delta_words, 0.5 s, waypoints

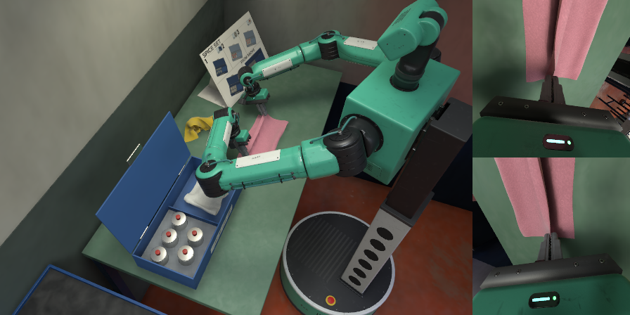R 122 1242 1250, 40 90 -16, -84 44 33, 2. L 30 1244 1004, 40 90 -16, 84 -43 -33, 2. Base. Camera 2135, -1 78 62, 100 1 0

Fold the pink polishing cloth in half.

R left 15 down 18 away 7 tipnear 1 tipright 4 close 2 L left 15 down 19 away 5 tipnear 1 tipright 3 close 2 B500500500
